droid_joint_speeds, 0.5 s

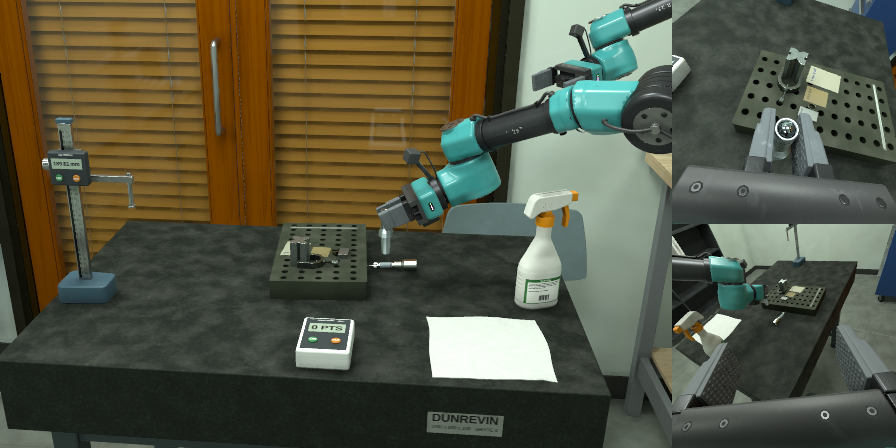R joints 19 5 108 78 48 64, 549 -334 1194, 76 62 -20, 63 -78 -2, 94. L joints -18 56 65 81 -40 97, 862 64 1002, 86 26 -43, 29 -96 -1, 19. Camera 671 1413 1538, 20 -91 -38, -98 -21 0

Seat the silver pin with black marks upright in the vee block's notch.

[0.00, 0.00, 0.00, 0.00, 0.00, 0.00, 0.00, 0.29, 0.21, -0.61, 0.96, 0.75, -1.38, 1.00]
